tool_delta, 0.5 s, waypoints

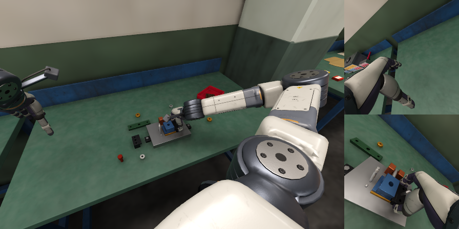R 25 536 495, -2 100 5, -37 -5 93, 51, tips 15 13 125, 24 79 125, 6 79 125, -10 43 56, -22 42 51. L -412 330 318, 0 100 0, 72 0 -69, 96, tips 15 12 123, 21 -106 124, 4 -106 125, -13 -107 122, -28 -104 102. Base. Head -46 43. Camera 583, 0 68 73, 100 0 0

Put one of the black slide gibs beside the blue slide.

R500500501500500500515t500492500i500507500m500507500r500498504l500498504 L500500500 B500500500 E500500
